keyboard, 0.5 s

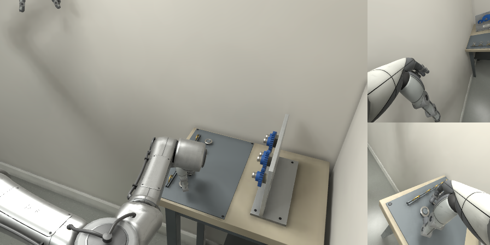R -1 732 701, 0 100 0, -2 0 100, 26, tips 15 21 122, 17 80 123, 6 47 80, -11 44 71. L -526 307 1158, 0 100 0, -87 0 -50, 104, tips 9 10 133, 25 -112 135, 6 -113 135, -11 -113 131. Base. Camera 758, 0 58 81, 100 0 0

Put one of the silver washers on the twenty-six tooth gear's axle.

R> a2 f15 q1 x17 thumb 2 12 -1 index 1 -12 1
